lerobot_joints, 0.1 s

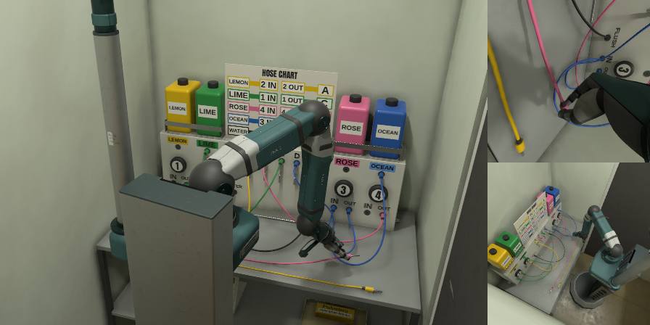R joints 28 67 116 -51 -73, 493 -262 74, 16 -74 -66, 89 39 -22, 2, tips 15 35 125, 15 61 126, 6 44 63. Torso joints 820. Base. Camera -816 -519 1072, 80 39 -45, 45 -89 1
{"j1.pos": 28.0, "j2.pos": 66.5, "j3.pos": 116.2, "j4.pos": -51.3, "j5.pos": -73.2, "grip.pos": 2, "thumb_x.pos": 15.0, "thumb_y.pos": 35.0, "thumb_z.pos": 124.6, "index_x.pos": 15.4, "index_y.pos": 60.5, "index_z.pos": 125.8, "middle_x.pos": 6.5, "middle_y.pos": 44.3, "middle_z.pos": 63.3, "t1.pos": 820.1, "forward.pos": 0.0, "left.pos": 0.0, "turn_left.pos": 0.0}

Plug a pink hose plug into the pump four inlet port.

{"j1.pos": 26.9, "j2.pos": 63.5, "j3.pos": 115.2, "j4.pos": -45.9, "j5.pos": -81.8, "grip.pos": 0, "thumb_x.pos": 16.6, "thumb_y.pos": 47.3, "thumb_z.pos": 121.0, "index_x.pos": 17.3, "index_y.pos": 47.7, "index_z.pos": 121.7, "middle_x.pos": 6.5, "middle_y.pos": 45.1, "middle_z.pos": 62.6, "t1.pos": 820.1, "forward.pos": 0.0, "left.pos": 0.0, "turn_left.pos": 0.0}
